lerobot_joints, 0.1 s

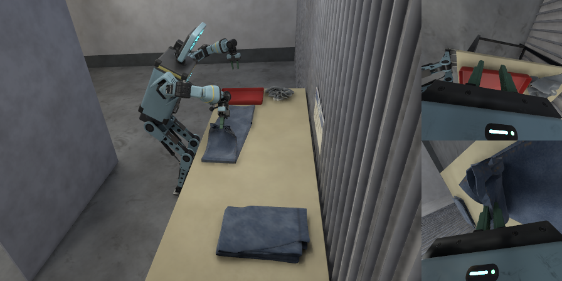R joints -28 132 42 109 74 -100 53, 490 -453 123, 0 -74 -68, 0 68 -74, 8. L joints 115 79 -68 106 91 -102 -64, 456 462 181, 9 0 -100, 100 -3 9, 35. Torso joints 364. Base. Camera 866 -2112 1127, -22 81 -54, 97 20 -10
{"right_j1.pos": -28.1, "right_j2.pos": 132.0, "right_j3.pos": 41.9, "right_j4.pos": 108.6, "right_j5.pos": 74.3, "right_j6.pos": -99.9, "right_j7.pos": 53.5, "right_grip.pos": 8, "left_j1.pos": 115.4, "left_j2.pos": 78.8, "left_j3.pos": -68.2, "left_j4.pos": 106.3, "left_j5.pos": 91.5, "left_j6.pos": -102.4, "left_j7.pos": -64.2, "left_grip.pos": 32, "t1.pos": 363.7, "forward.pos": 0.0, "left.pos": 0.0, "turn_left.pos": 0.0}

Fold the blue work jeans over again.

{"right_j1.pos": -31.1, "right_j2.pos": 135.2, "right_j3.pos": 41.7, "right_j4.pos": 108.3, "right_j5.pos": 74.0, "right_j6.pos": -100.0, "right_j7.pos": 57.3, "right_grip.pos": 5, "left_j1.pos": 115.4, "left_j2.pos": 78.8, "left_j3.pos": -68.2, "left_j4.pos": 106.3, "left_j5.pos": 91.5, "left_j6.pos": -102.3, "left_j7.pos": -64.2, "left_grip.pos": 32, "t1.pos": 363.8, "forward.pos": 0.0, "left.pos": -0.3, "turn_left.pos": 0.0}
